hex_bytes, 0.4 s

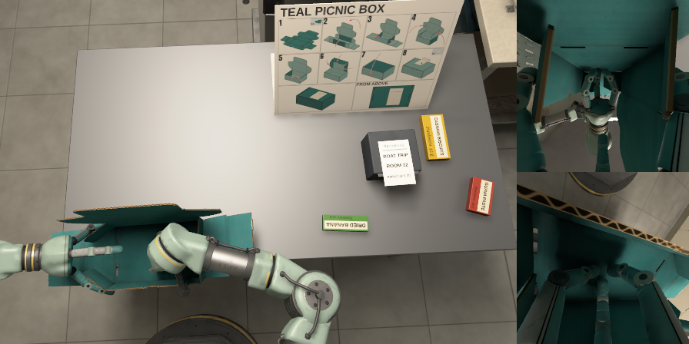R -230 996 52, -29 96 0, -95 -29 12, 15, tips 0 -15 146, 13 8 146, -14 8 147. L -336 938 52, 92 38 8, -26 46 85, 142, tips 0 94 139, 83 -49 137, -69 -40 147. Base. Camera 1016, 0 97 25, 100 0 0

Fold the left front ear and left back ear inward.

800800800800800800D208008008008008008008008008007F481F80680080080000080081380580F7F37FC7F07FD7FA800800800
